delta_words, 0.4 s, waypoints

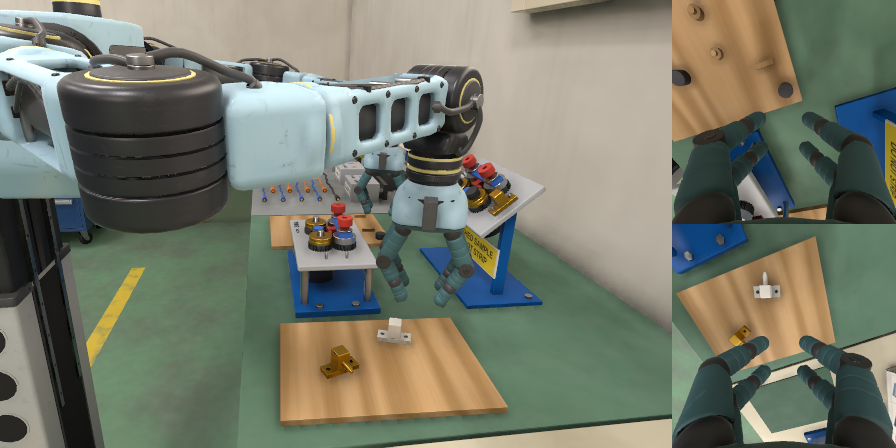R 113 256 494, 1 100 1, 98 0 -20, 31, tips 19 -23 131, 19 24 131, -19 23 131, -19 -23 131. L 106 296 934, -1 100 -1, 98 1 -18, 37, tips 19 26 131, 19 -27 131, -19 -26 131, -19 26 131. Base. Camera 392, 1 34 94, 100 -3 0

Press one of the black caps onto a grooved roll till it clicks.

R right 0 close 1t500499500i500500501m500500500r500500500 L right 6 down 50 away 15 ccw 2 close 1t500501500i500500500m500500500r500500500 B500500500
